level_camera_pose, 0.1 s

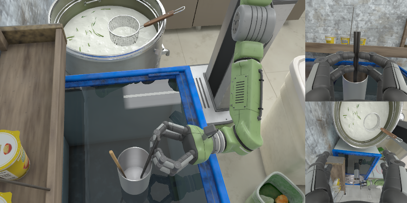R -226 402 923, 9 95 -30, 95 1 31, 126, tips 18 -74 147, 18 74 147, -18 74 147, -18 -74 147. L 28 584 244, -97 -13 -22, -22 -2 98, 7, tips 18 11 130, 18 -12 130, -18 -11 130, -18 11 131. Camera 791, 4 84 55, 100 -5 0
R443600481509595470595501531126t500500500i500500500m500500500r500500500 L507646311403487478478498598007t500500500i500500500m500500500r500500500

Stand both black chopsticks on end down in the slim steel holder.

L507647311403488478478498598000t500495496i500510494m500509495r500489493
